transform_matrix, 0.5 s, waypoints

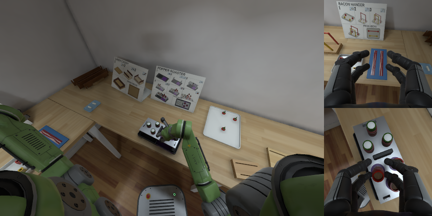R 427 -27 115, 39 31 -87, 63 -77 0, 27, tips 19 -21 146, 18 22 146, -18 22 147, -18 -22 147. L 414 682 313, 35 74 -58, 91 -43 0, 40, tips 18 28 147, 18 -28 147, -18 -28 147, -18 28 147. Base. Camera 109 -3 738, 65 -3 -76, -5 -100 0
right matrix: 0.669 0.635 0.387 0.427 0.552 -0.773 0.314 -0.027 0.499 0.003 -0.867 0.115; gripper: 0.027; thumb: 0.019 -0.021 0.146; index: 0.018 0.022 0.146; middle: -0.018 0.022 0.147; ring: -0.018 -0.022 0.147
left matrix: 0.245 0.905 0.348 0.414 0.522 -0.425 0.740 0.682 0.817 0.001 -0.576 0.313; gripper: 0.040; thumb: 0.018 0.028 0.147; index: 0.018 -0.028 0.147; middle: -0.018 -0.028 0.147; ring: -0.018 0.028 0.147
base: 0.000 0.000 0.000

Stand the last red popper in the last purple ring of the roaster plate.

right matrix: 0.669 0.635 0.386 0.432 0.552 -0.773 0.314 -0.023 0.497 0.003 -0.868 0.097; gripper: 0.028; thumb: 0.019 -0.022 0.147; middle: -0.018 0.014 0.145; ring: -0.018 -0.015 0.145
left matrix: 0.245 0.905 0.348 0.414 0.522 -0.425 0.740 0.682 0.817 0.000 -0.576 0.313
